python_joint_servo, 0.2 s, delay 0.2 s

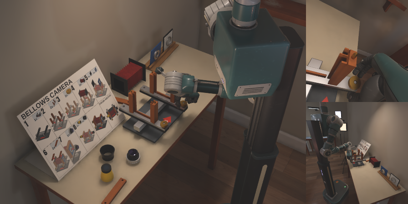R joints -32 -8 8 128 -36 -115 129, 147 -275 105, 8 -12 -99, -84 -54 0, 38, tips 15 20 125, 23 73 125, 6 73 125, -10 41 65, -22 40 58. Torso joints 881. Base. Camera 455 1009 1293, -10 -74 -67, -99 14 0
arm.servo_j([-0.559, -0.146, 0.141, 2.240, -0.636, -2.010, 2.255])
arm.gripper.move(0.038)
arm.move_thumb(0.015, 0.020, 0.125)
arm.move_index(0.023, 0.073, 0.125)
arm.move_middle(0.006, 0.073, 0.125)
arm.move_ring(-0.010, 0.041, 0.065)
arm.move_little(-0.022, 0.040, 0.058)
torso.move(0.881)
base.move(0.000, 0.000, 0.000)

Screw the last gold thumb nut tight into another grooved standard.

arm.servo_j([-0.630, -0.030, 0.044, 2.263, -0.579, -1.976, 2.264])
arm.move_ring(-0.010, 0.041, 0.066)
arm.move_little(-0.021, 0.039, 0.059)
torso.move(0.882)
base.move(0.000, 0.000, -0.001)
